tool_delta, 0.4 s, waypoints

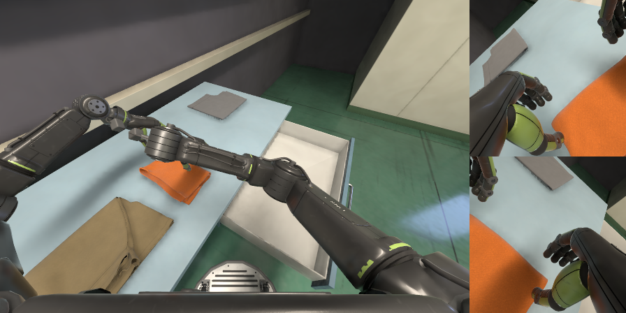R -146 426 351, -8 100 4, 32 -1 95, 49, tips 15 16 124, 21 80 125, 4 80 125, -13 81 122, -27 83 110. L -295 427 441, 7 100 -5, -68 1 -73, 51, tips 15 -14 124, 21 -80 125, 4 -80 125, -13 -81 122, -28 -82 109. Base. Head 0 49. Camera 1377, 0 75 66, 100 0 0

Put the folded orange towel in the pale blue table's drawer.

R489522559509501502501t500499500i500500500m500500500r500500500l500499500 L496476558491502499499t500500500i500500500m500500500r500500500l500501500 B500500500 E500500
